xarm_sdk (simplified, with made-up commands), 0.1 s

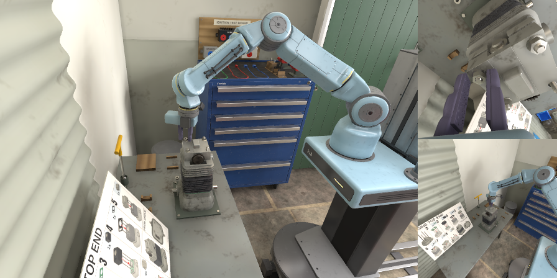R 659 -79 252, 0 0 -100, -93 37 0, 21. Camera 745 663 691, -18 -84 -51, -98 18 5
arm.set_servo_cartesian([659.0, -79.2, 252.0, 180.0, 0.0, -112.0])
arm.set_gripper_position(250)

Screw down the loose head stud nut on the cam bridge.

arm.set_servo_cartesian([657.9, -83.0, 252.8, 180.1, -0.1, -85.0])
